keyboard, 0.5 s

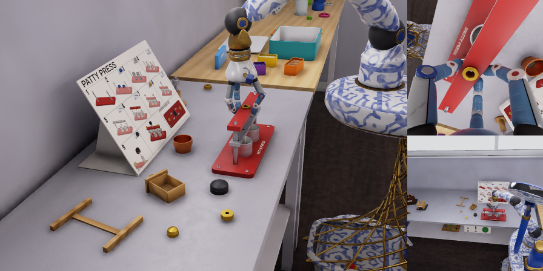R 98 538 1245, 5 100 -6, -95 7 32, 32, tips 0 -32 147, 14 15 143, -13 15 143. Base. Camera 669, -1 45 89, 100 3 0

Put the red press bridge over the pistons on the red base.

> r15 z6 thumb 0 -18 4 index 6 10 3 middle -6 8 3
